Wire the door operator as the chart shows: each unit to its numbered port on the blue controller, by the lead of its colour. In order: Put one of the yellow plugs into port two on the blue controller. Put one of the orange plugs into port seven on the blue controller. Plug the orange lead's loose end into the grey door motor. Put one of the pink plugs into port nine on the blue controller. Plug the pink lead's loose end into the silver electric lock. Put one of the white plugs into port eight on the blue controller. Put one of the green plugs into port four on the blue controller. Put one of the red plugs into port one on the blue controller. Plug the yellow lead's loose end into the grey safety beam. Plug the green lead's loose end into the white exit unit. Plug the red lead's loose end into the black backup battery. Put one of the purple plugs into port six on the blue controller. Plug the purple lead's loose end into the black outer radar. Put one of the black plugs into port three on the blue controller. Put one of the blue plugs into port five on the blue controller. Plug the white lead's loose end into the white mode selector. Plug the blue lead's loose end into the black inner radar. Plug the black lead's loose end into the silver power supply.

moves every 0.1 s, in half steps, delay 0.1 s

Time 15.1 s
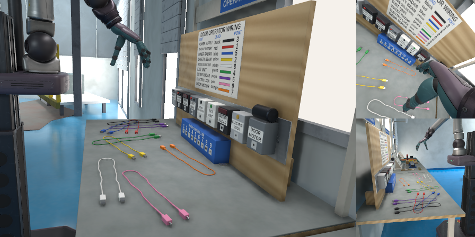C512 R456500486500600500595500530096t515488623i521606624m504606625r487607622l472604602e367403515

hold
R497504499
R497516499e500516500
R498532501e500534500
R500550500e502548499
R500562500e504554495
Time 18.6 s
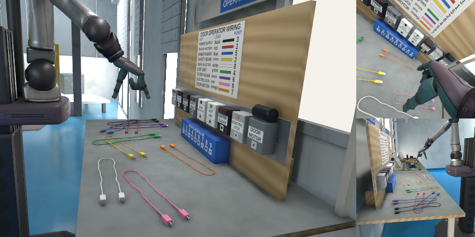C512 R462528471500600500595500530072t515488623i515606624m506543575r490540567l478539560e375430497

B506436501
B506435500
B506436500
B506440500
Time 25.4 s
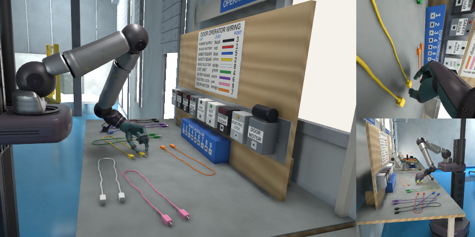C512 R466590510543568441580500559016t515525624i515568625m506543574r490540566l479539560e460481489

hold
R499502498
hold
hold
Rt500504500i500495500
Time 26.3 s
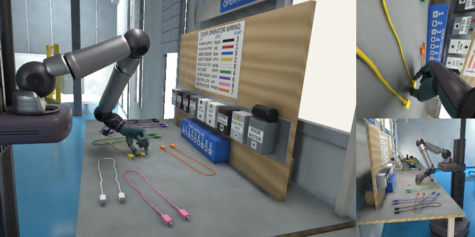C512 R466592510543568441581500559009t515529624i515563626m506543574r490540566l479539560e460482490

Ri501494500
Rt500503501i501494500
Rt500503501i501493500
Rt500502499i501495498
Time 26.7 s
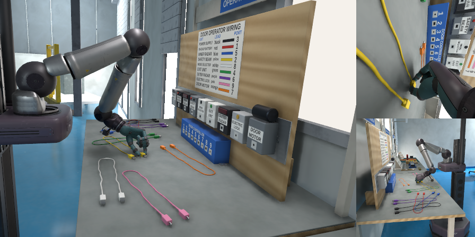C512 R466592510543568441581500559005t515531625i515560627m506543574r490540566l479539560e460482490

Rt501508497i502489496m500500498r500500498l500500498
Rt502515495i503484493m500500497r500500497l501500497
Rt502516495m500500497r500500497
Rt502517494i503483493m500500497r500500497l501501497
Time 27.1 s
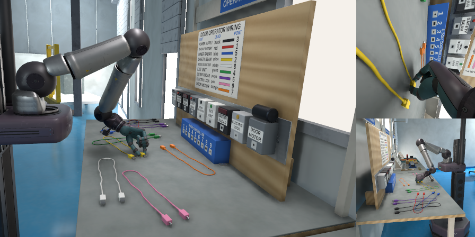C512 R466592510543568441581500559004t515532624i516557625m507543572r490540563l479539557e460482490

Ri503484494m500500497r500500497
Rt502516495m500500497r500500497l500500498
Rm500500497r500500497l500500498
hold
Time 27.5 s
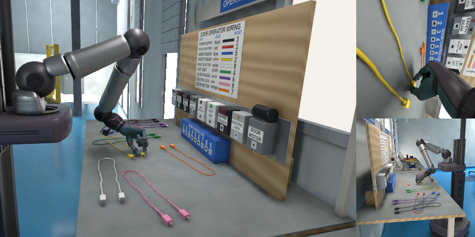C512 R466592509543568441581500559003t515532624i516558626m507544568r490540560l479540554e460482490

Rm500500497r500501497l500501498
R500496500500498500500
R508476514500492500500m500500497l500501498
R516452532500482500500r499501499
R532440562500464500500t501511497i501488496m500501498l500501499
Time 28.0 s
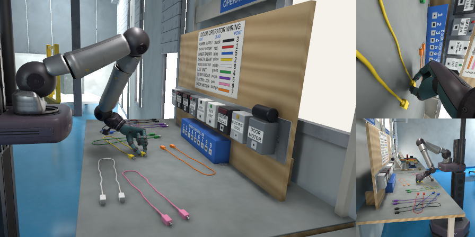C512 R467589512545568443578500562004t515532624i517558626m507544564r490541557l478541552e459478489

R547444588500446500500t501506499i500493498r500501499
R558458609500434500500t501507498i500492497m500501499r500502499e482452467
R565468617500428500500t502510497i502490496e491468464
R567478621502424499500t502512496i502488496
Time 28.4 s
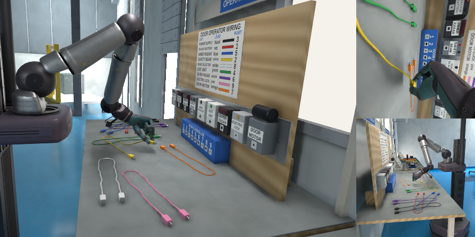C512 R477582529561568460554501584005t515531624i516558625m507545563r490543556l478542551e455469484

R571486621502424499500t502514496i502487496
R575494619502424499500t502515495i502485495
R576500618502424499500t502516495i503483494e530528463
R579504614503424501500e544550455
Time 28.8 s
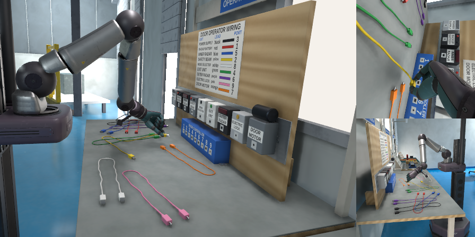C512 R489580551573568490514500599004t516532624i516558626m507545563r490543556l478542551e457469479

R582510608503426501500e554572449
R582516590500438500500e556586453
R575520566500450500500e552592458
R554516539e539572467
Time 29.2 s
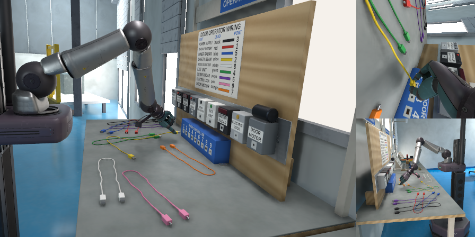C512 R502583569571568516477501597004t516532624i516558626m507545563r490543556l478542551e465481473

R529508516503484501500e522544478
Re511522487
Rt502514496i502486495
Rt501508498i501491497
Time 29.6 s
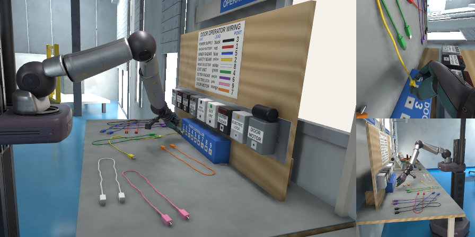C512 R506584571570568522470500595004t516532624i516558626m507545563r490543556l478542551e467486471

Rt501507498i501493497
R500500500
R504500503503500501500m500500501
R507498505505500502500
